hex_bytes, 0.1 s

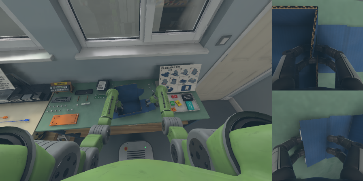R 144 855 403, -25 97 -6, -95 -26 -20, 45, tips 18 -31 131, 18 30 131, -18 31 130, -18 -30 131. L -178 856 340, 4 99 -16, -98 1 -19, 0, tips 18 -3 136, 18 -16 138, -18 -7 129, -18 7 129. Base. Camera 862, 0 83 56, 100 0 0

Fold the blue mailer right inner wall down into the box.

800800800800800800A56800800800800800800800800800800800800800800800800800800FFF800800800800800800800800800800800800800800800
